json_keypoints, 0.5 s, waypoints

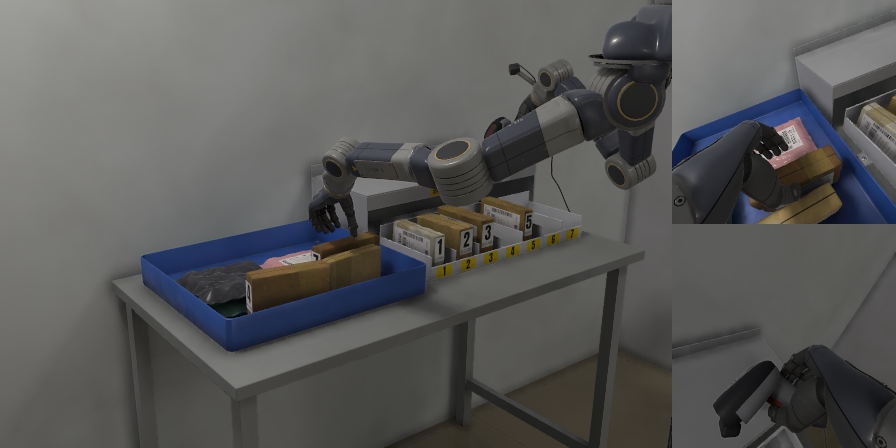R 424 -560 1062, 43 2 -90, 14 -99 4, 37, tips 15 17 124, 21 70 125, 4 70 125, -13 69 122, -28 67 109. L 650 100 945, -16 -31 -94, -89 46 0, 50, tips 15 -14 125, 21 -79 125, 4 -80 125, -12 -81 121, -27 -82 109. Base. Camera -21 1556 1461, 41 -86 -30, -90 -43 -1
{"right": {"points": [372.0, -562.3, 1170.6, 419.6, -531.7, 1060.9, 427.4, -588.5, 1063.5], "thumb": [14.9, 17.4, 124.3], "index": [20.6, 69.6, 125.2], "middle": [3.7, 70.0, 125.2], "ring": [-12.6, 69.4, 121.6], "little": [-27.6, 67.1, 109.4]}, "left": {"points": [669.7, 137.4, 1057.5, 619.2, 116.7, 945.0, 681.5, 84.2, 945.0], "thumb": [14.9, -14.0, 124.6], "index": [20.8, -79.0, 125.2], "middle": [3.8, -79.6, 125.4], "ring": [-12.3, -80.6, 121.2], "little": [-27.3, -81.9, 109.5]}, "base": [0.0, 0.0, 0.000]}

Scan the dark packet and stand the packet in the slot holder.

{"right": {"points": [371.6, -562.5, 1171.2, 420.3, -539.0, 1061.9, 426.1, -581.4, 1063.8], "thumb": [16.8, 46.4, 117.3], "index": [19.2, 53.5, 121.1], "middle": [4.1, 62.2, 122.5], "ring": [-12.3, 64.7, 120.5], "little": [-27.6, 67.0, 109.4]}, "left": {"points": [669.3, 127.8, 1026.0, 619.3, 107.3, 913.2, 682.2, 75.3, 913.2], "thumb": [15.0, -13.4, 124.6], "index": [21.5, -79.0, 125.2], "middle": [3.8, -79.1, 125.3], "ring": [-12.3, -80.4, 121.2], "little": [-27.9, -81.7, 109.5]}}
